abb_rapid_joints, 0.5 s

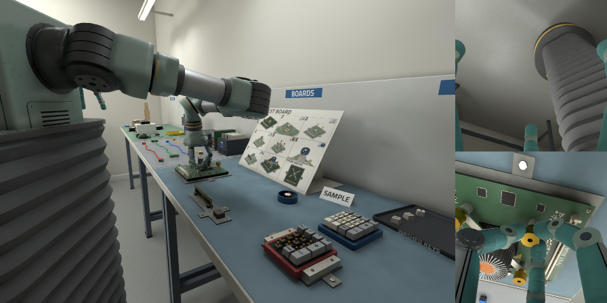R joints 62 64 -72 117 -144 103 98, 439 -346 49, 13 -4 -99, -19 98 -7, 13, tips 0 -15 145, 13 4 143, -6 14 144. L joints 108 27 -87 106 -112 118 -50, 444 90 283, 0 0 -100, 0 -100 0, 142, tips 0 82 147, 71 -41 147, -71 -41 147. Torso joints 377. Base. Camera -410 -476 300, 97 1 -22, 1 -100 -1
T_ROB_R: MoveAbsJ [61.9,64.3,-72.2,117.2,-144.1,103.3,98.0], vmax, fine, tool0;
T_ROB_R: g_MoveTo 13.4;
T_ROB_R: Set_thumb [0.0,-15.4,144.5];
T_ROB_R: Set_index [13.1,3.9,143.5];
T_ROB_R: Set_middle [-6.2,13.6,144.0];
T_ROB_L: MoveAbsJ [107.8,27.2,-87.4,105.9,-111.7,118.0,-49.8], vmax, fine, tool0;
T_ROB_L: g_MoveTo 142.1;
T_ROB_L: Set_thumb [0.0,82.0,146.6];
T_ROB_L: Set_index [71.1,-41.1,146.5];
T_ROB_L: Set_middle [-71.1,-41.0,146.5];
Set_torso [377.1];
Set_base [0.0,0.0,0.0];

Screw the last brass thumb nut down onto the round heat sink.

T_ROB_R: MoveAbsJ [61.7,63.4,-71.9,117.3,-146.2,106.3,104.6], vmax, fine, tool0;
T_ROB_R: g_MoveTo 0.0;
T_ROB_R: Set_thumb [0.0,1.2,134.9];
T_ROB_R: Set_index [-9.3,-0.7,130.9];
T_ROB_R: Set_middle [10.9,-7.4,129.0];
T_ROB_L: MoveAbsJ [107.7,27.2,-87.5,105.8,-111.7,118.0,-49.9], vmax, fine, tool0;
Set_base [0.0,-0.1,0.0];
